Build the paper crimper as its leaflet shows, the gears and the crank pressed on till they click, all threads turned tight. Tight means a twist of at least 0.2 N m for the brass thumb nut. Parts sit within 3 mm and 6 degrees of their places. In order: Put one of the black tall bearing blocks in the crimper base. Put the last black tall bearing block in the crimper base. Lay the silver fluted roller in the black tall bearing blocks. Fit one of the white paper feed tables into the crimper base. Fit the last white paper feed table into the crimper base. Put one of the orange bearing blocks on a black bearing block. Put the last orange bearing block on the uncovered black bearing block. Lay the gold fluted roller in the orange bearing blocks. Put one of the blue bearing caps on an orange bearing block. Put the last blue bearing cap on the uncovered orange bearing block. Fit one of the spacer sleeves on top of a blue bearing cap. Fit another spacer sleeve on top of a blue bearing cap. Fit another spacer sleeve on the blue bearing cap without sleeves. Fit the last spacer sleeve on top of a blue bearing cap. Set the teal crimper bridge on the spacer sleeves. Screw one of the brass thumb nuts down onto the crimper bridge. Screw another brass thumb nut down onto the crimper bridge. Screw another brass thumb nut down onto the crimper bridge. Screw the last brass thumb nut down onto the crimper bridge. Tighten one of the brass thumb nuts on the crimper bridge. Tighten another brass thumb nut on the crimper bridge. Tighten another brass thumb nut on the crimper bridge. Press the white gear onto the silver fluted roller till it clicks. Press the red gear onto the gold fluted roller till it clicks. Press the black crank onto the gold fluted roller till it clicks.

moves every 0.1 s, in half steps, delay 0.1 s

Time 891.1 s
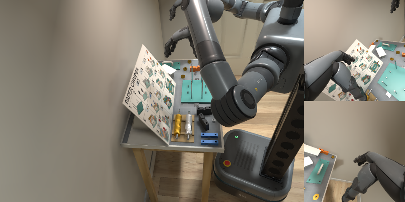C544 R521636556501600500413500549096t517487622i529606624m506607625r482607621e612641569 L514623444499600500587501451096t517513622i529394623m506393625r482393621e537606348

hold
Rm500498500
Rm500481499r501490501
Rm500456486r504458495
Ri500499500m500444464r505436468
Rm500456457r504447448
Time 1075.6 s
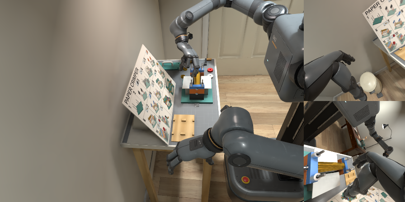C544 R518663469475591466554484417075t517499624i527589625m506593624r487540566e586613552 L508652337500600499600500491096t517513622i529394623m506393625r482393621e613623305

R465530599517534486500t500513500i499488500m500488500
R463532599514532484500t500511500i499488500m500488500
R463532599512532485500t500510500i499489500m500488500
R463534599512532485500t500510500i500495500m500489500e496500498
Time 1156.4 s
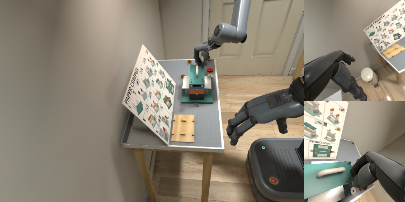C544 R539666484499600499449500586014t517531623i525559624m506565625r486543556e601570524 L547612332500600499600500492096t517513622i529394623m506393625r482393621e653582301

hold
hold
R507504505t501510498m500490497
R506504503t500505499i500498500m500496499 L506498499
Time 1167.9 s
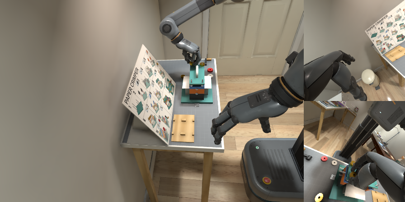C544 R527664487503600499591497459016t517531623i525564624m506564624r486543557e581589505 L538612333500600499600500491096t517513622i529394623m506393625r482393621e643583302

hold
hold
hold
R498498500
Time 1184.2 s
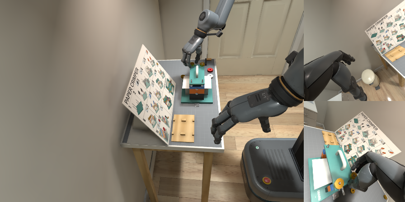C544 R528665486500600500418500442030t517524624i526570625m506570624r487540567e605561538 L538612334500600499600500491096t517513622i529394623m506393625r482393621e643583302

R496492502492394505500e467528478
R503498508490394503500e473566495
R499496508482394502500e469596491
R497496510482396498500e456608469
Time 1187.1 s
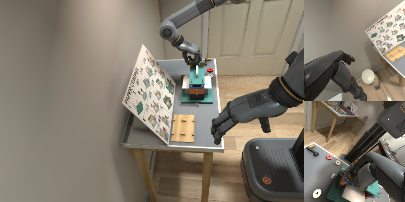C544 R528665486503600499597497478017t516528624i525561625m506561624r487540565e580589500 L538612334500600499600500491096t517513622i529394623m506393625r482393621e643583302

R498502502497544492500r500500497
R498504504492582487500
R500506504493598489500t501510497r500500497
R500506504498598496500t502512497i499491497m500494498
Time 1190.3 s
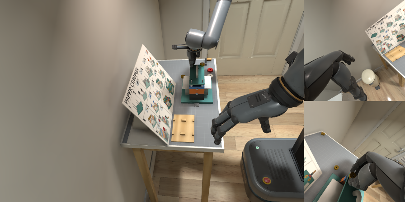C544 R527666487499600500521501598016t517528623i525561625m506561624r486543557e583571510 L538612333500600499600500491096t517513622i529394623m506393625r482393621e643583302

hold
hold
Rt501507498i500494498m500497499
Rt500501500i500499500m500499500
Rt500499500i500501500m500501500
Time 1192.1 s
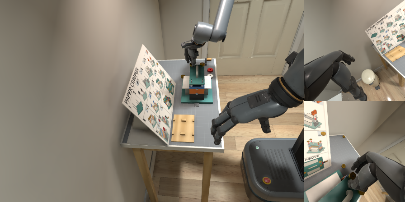C544 R527664486504599489465512593030t517523623i526570625m506570624r487540567e589564521 L538611334500600499600500491096t517513622i529394623m506393625r482393621e643583302

R500504496507394507500
R504508496510394517500e544502553
R508508497506394519500e553518562
R508506499501394512500e553516556
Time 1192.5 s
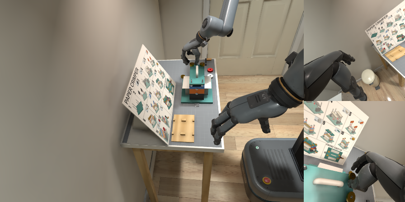C544 R526664486505600498409505541030t517523623i526570625m506570624r487540567e598562532 L538612333500600500600500491096t517513622i529394623m506393625r482393621e643583302

R502502504498396504500e540500536
R500500502498396502500
R498500500498394502500
R498500500500394500500e465462456
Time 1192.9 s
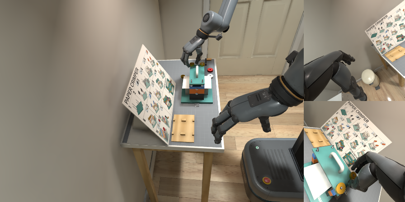C544 R528665486500600500410500456030t517523623i526570625m506570624r487540567e605561538 L538611334500600499600500491096t517513622i529394623m506393625r482393621e643583302

R496496500498394502500e461490460
R500496504494394503500e470538483
R501496506486394504500e473576495
R501494512480394500500e466598486
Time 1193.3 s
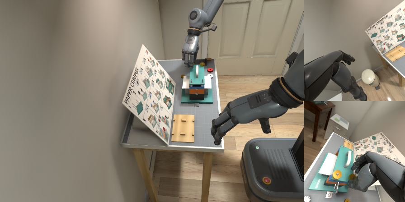C544 R527665485498600498459497409030t517523624i526570625m506570624r487540567e599562533 L538612333500600500600500491096t517513622i529394623m506393625r482393621e643583302

R499496510482396498500
R496500504492396497500
R494500497498400498500e440580398
R495498494500412498500
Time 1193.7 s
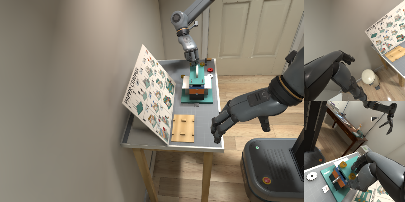C544 R528664487504599487535487407030t517523624i526570625m506570624r487540567e589580524 L538611334500600499600500491096t517513622i529394623m506393625r482393621e643583302

R500500498502424498500
R500502498505420506500
R502508496510408515500
R501508494510422517500
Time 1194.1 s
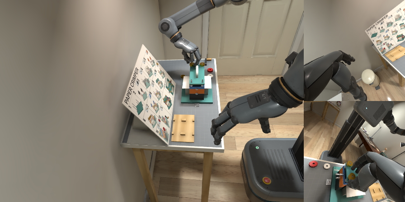C544 R528665487508599494587490453030t517523624i526570625m506570624r487540567e581592501 L538612334500600499600500491096t517513622i529394623m506393625r482393621e643583302

R500504496505460509500
R500500500502488504500
hold
hold
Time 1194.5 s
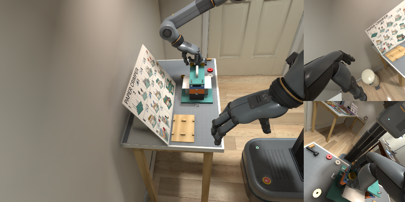C544 R527665486503600499598497478030t517523624i526570625m506570624r487540567e580588500 L538612333500600500600500491096t517513622i529394623m506393625r482393621e643583302

hold
Rt500505500i499494500m500496500
hold
Ri499494500m500496500
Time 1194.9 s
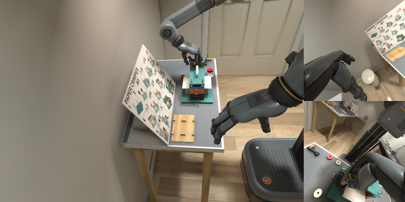C544 R527665487503600500598497478026t517525624i525567625m506568624r487540567e580588500 L538612333500600499600500491096t517513622i529394623m506393625r482393621e643583302

Rt500504500i499494500m500496500
Rt500499500i499494500m500496500
Ri500498499m500496500
Rm500496500
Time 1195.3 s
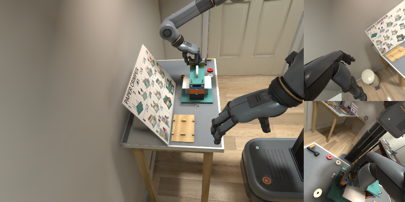C544 R527665487503600500597497478019t516527624i525563625m506564624r487540567e580588500 L538612334500600499600500491096t517513622i529394623m506393625r482393621e643583302

Ri500500499m500495500
Rt500503500i500498500m500499500
Rt501508498i500495499m500498498r500500499
Rt501513497i499493498m500496497r500500497
Rt501513496i499492497m500494497
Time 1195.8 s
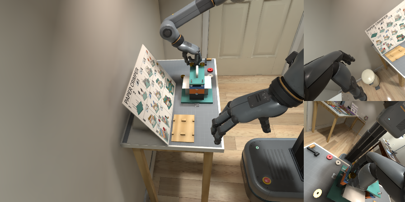C544 R527665487503600500597497478017t517528623i525562625m506562624r487540566e580588500 L538612333500600499600500491096t517513622i529394623m506393625r482393621e643583302

R500500500497524494500t501508498i500494498m500496498r500500497
R498502500494566487500m500496499r500500497
R500506502492592487500r500500497e520532556
R500504504495594494500r500500497
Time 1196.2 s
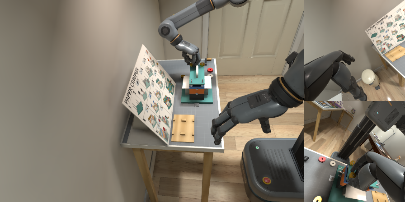C544 R527666487508600496586491449017t517528623i525562624m506562624r487540562e581593501 L538612333500600499600500491096t517513622i529394623m506393625r482393621e643583302

R502502502498594500500t501510497i499493498m500495498r500500497
R502502500498600500500t502511498m500494498
R502500500500604502500i499492498r500501498
R504500498508606503500r500501498
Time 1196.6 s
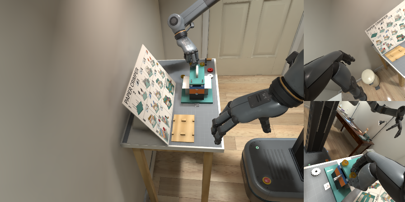C544 R527666487502600491521490403016t516529623i525562625m506562624r487540559e594584530 L538612333500600500600500491096t517513622i529394623m506393625r482393621e643583302

R504502496514606500500
R502502496514606498500t502511497r500501499
R502502496510606497500
R502502496504606498500
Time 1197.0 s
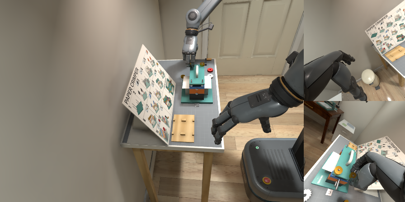C544 R527666486500600500445500416016t516528623i525561625m506561624r487542557e605572541 L538612333500600499600500491096t517513622i529394623m506393625r482393621e643583302

R502502496500596500500
R502502500500566502500
R504502500500540502500
R504502500500530500500
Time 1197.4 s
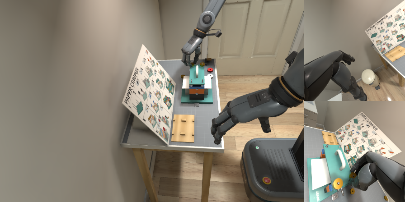C544 R527666486500600500412499453016t516528623i525561625m506561624r487542557e603560536 L538612333500600499600500491096t517513622i529394623m506393625r482393621e643583302

R500498498500526500500e487472473
R502500498500526500500e497488490
R504502500502528500500e497494494
R504502500502528500500e495494491
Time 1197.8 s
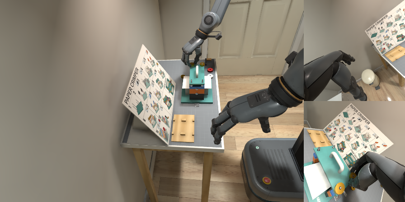C544 R527666486499600499403499475016t516528623i525561625m506561624r487542557e600554531 L538612334500600499600500491096t517513622i529394623m506393625r482393621e643583302

R500500498502546500500e491498489
R500500498500578500500e485514492
R500500498500598496500t503514497i500494498m500497499r500501499e479538494
R500500500499604490500e473548489
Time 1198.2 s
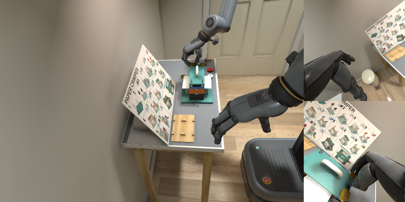C544 R527666486499600499401499517017t516527623i525560624m506561624r487542557e599555530 L538611334500600499600500491096t517513622i529394623m506393625r482393621e643583302

R500500500497606488500
R502502500497606492500
R502500500500606498500e457518442
R502500498502604500500
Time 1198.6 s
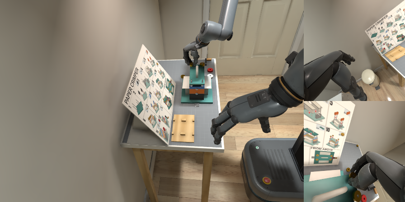C544 R527666487502600494450506587016t517528624i525561625m506561624r486543556e590564522 L538612333500600499600500491096t517513622i529394623m506393625r482393621e643583302

R502500498506606501500
R502500496510606499500e462536432
R502500496510578499500
R502500496506536499500
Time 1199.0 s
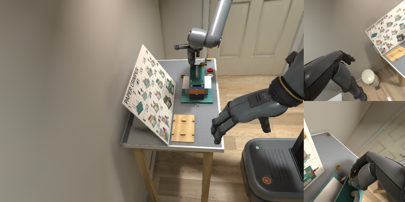C544 R527666486499600498515502599016t517528624i525561625m506562624r486543556e584569512 L538612334500600499600500491096t517513622i529394623m506393625r482393621e643583302

hold
R500500498t501511496i499492497m500495498
hold
Rt501511497
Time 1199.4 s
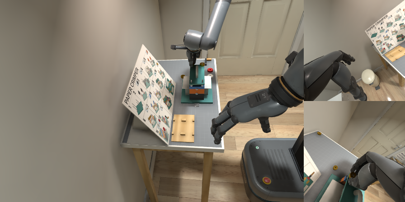C544 R527666486499600500523500597016t517528623i525562624m506561624r486543556e582571508 L538612334500600499600500491096t517513622i529394623m506393625r482393621e643583302

Rt501505499i500496499m500498499
Rt500500501i500500501m500500501
Rt500499500i500501500m500501500
Rt500499500i500502500m500502500
Rt500498500i500502500m500502500
Rt500497500i500503500m500504500
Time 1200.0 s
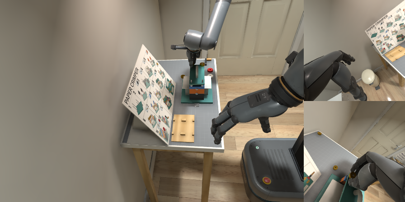C544 R527666486499600500523500597020t517527623i525564625m506564625r486543556e582571508 L538612334500600499600500491096t517513622i529394623m506393625r482393621e643583302

Rt500496500i501507500m500507500r500498504
Rr500497506
Rt500499500i500504500r500498508
Rm500501500
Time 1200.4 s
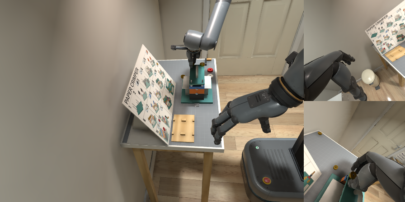C544 R527666486499600500523500597030t517523624i526570625m506570625r487541559e582571508 L538612333500600499600500491096t517513622i529394623m506393625r482393621e643583302

R500496502494472501500i500499500r500500504
R498490504482430500500m500499500r500500503
R500488504480404498500e543460576
R502492504483396496500e544466568
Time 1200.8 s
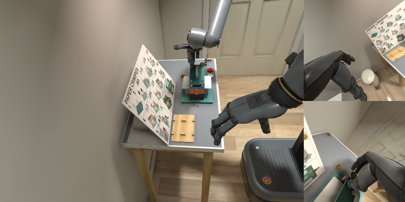C544 R526665486501600492489508599030t517523624i526570625m506570625r487540566e588566518 L538612333500600500600500491096t517513622i529394623m506393625r482393621e643583302

R500496500492394497500e543476560
R498500496500394502500
R500504496507396511500e540490548
R504508496510396519500
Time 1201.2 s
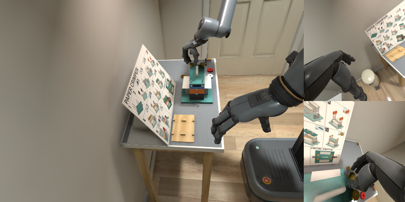C544 R527664486508599492429512570030t517523624i526570625m506570625r487540567e594563527 L538612334500600499600500491096t517513622i529394623m506393625r482393621e643583302

R508508497506394517500e553520562
R508506501501394510500
R502502504498394504500
R500500502498394500500
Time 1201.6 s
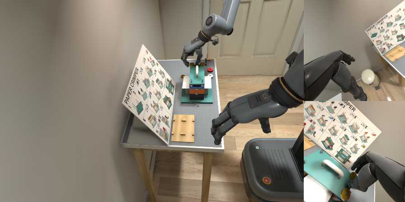C544 R527665486500600501400500499030t517523624i526570625m506570625r487540567e604564538 L538612333500600499600500491096t517513622i529394623m506393625r482393621e643583302

R498500500498394500500
R496498498498396502500e465466456
R496494500496396504500e464504468
R500496504492394503500e470548487
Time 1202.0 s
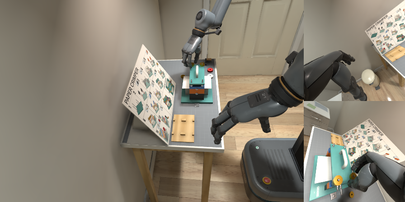C544 R527665485498600500437499422030t517523624i526570625m506570625r487540567e600559533 L538612333500600499600500491096t517513622i529394623m506393625r482393621e643583302

R501496510486394502500e473580495
R499496512480394500500e464598480
R497498510484396498500
R494500503492396497500e436586413 Le500500498
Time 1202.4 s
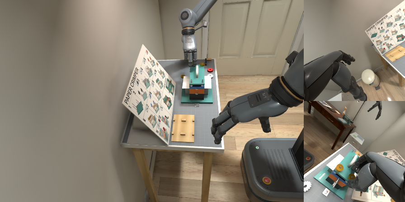C544 R528664486500599490501490401030t517523624i526570625m506570625r487540567e595572532 L538611334500600499600500491096t517513622i529394623m506393625r482393621e643583302

R493498495498404498500
R497500494502418498500
R498498498502426500500
R502504498505420506500
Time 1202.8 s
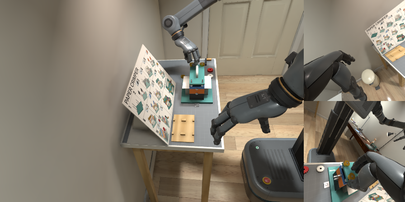C544 R527664487509599489565486425030t517523624i526570625m506570625r487540567e584588513 L538612333500600499600500491096t517513622i529394623m506393625r482393621e643583302

R501508494510408517500
R501508494510424517500e489468473
R500502496505462509500
hold
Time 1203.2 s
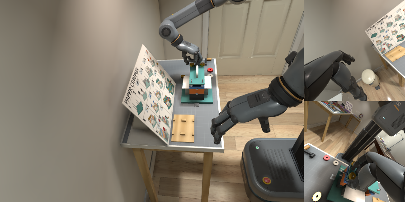C544 R528665486503600499597497477030t517523624i526570625m506570625r487540567e580589500 L538612333500600499600500491096t517513622i529394623m506393625r482393621e644582302

hold
hold
hold
Rt500503500i500496500m500497500
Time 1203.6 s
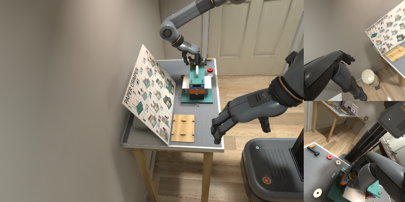C544 R527666487503600499598497478030t517523624i526570625m506570625r487540567e580589500 L538612334500600499600500491096t517513622i529394623m506393625r482393621e644582302

Rt500505500i499494500m500495500
Rt500505500i499494500m500495500
Rt500504500i499494500m500495500
Rt500499500i499494500m500495500
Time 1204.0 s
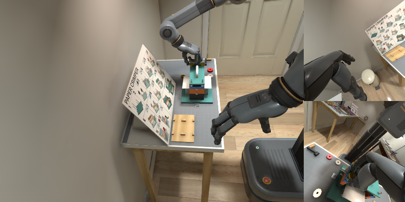C544 R527666486503600499598497478022t517527624i525565625m506566625r487540567e580589500 L538612333500600499600500491096t517513622i529394623m506393625r482393621e644582302

Ri500498500m500495500
Ri500499499m500495500
Rt501505499i500496499m500499499
Rt501510498i499493498m500497498r500500498
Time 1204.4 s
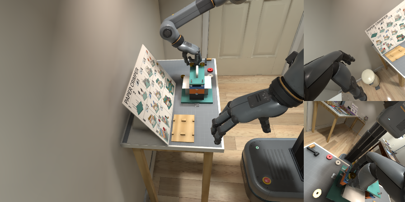C544 R528665486503600499598497478020t517526624i525563625m506561625r487540567e580589500 L538612333500600499600500491096t517513622i529394623m506393625r482393621e644582302

Rt501511497i499492498r500500497
R498500500500510498500t501510498m500496498
R498502502495548491500t501509498r500500497
R498504502492584487500r500500497
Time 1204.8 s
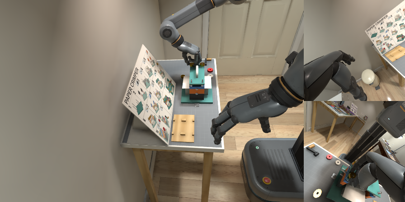C544 R527666486504600499596496471017t517528623i525562625m506561624r487540564e581593500 L538612333500600499600500491096t517513622i529394623m506393625r482393621e644582302

R500504504495594491500
R502502504498592496500t501511497i499491497m500495498r500500497
R502502502498594500500t502512497m500494498
R502500500498602500500r500500497
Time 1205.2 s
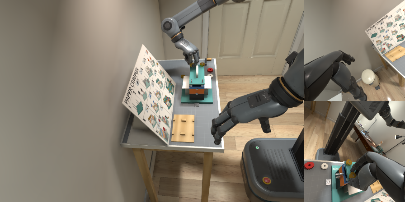C544 R527666487507599492563490423017t516528623i525562625m506562624r487540561e585590514 L538612333500600499600500491096t517513622i529394623m506393625r482393621e644582302

R502500498504606502500i499491497r500501497
R502500496512606501500
R502500496514606500500
R502500496512606499500r500501499
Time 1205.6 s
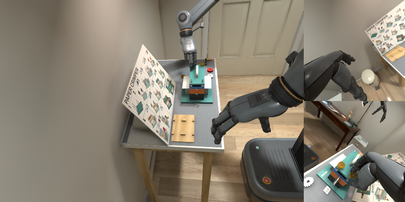C544 R527666487500600494492494401016t516528623i525561625m506561624r487541557e599580536 L538611334500600499600500491096t517513622i529394623m506393625r482393621e644582302

R502500496508606497500
R502502496502604498500
R502500498498582500500
R502500498500552502500
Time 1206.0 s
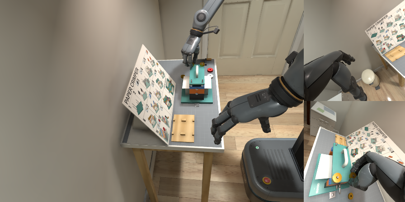C544 R527666486501600500424500435016t516527623i525560625m506561624r487542557e604565539 L538611334500600499600500491096t517513622i529394623m506393625r482393621e644582302

R502500498502534500500
R502500498500528500500
R500498496498526502500e494484487
R502498498500526500500t503514497r500501500e500494496
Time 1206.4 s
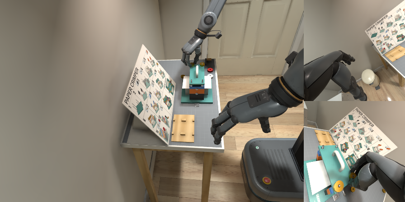C544 R527666486500600499407499462016t516527623i525560625m506560624r487542557e600555531 L538612334500600499600500491096t517513622i529394623m506393625r482393621e644582302

R504500500502526498500e497494494
R502500498502532500500e493494489
R500500496502560500500e489502489
R500500496500588500500e483522492
